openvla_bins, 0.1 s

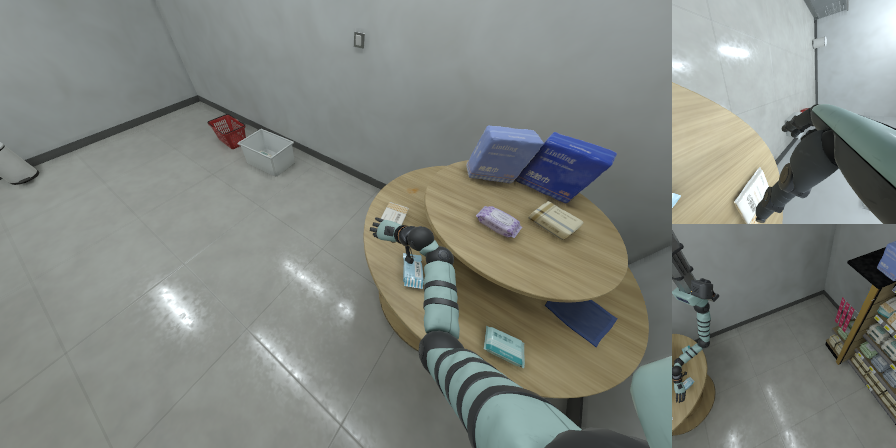R 213 42 914, 31 0 95, -94 -16 31, 96, tips 15 -12 123, 26 104 125, 5 106 125, -16 106 122, -40 102 103. Base. Head -90 52. Camera 917, 0 -62 -79

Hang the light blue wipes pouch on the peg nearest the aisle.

140 141 127 122 125 133 255 128 128 128 128 128 128 128 128 128 128 128 128 128 128 128 128 128 128 128 128
